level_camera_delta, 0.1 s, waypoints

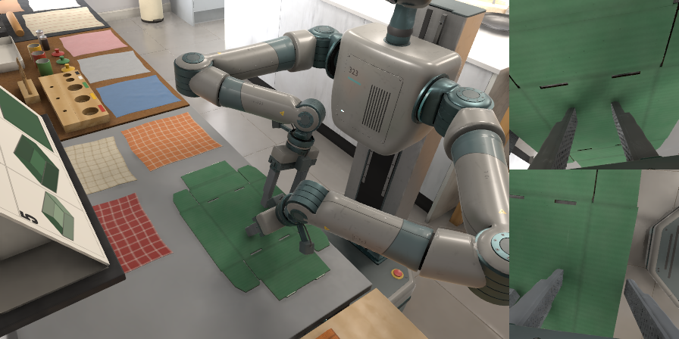R 100 751 786, -21 97 -14, 80 25 54, 90. L 46 749 681, -32 82 48, -83 0 -56, 51. Base. Camera 1549, 3 64 77, 100 -4 0

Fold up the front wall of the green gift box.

R497500499 L501504501500500499501 B500500500
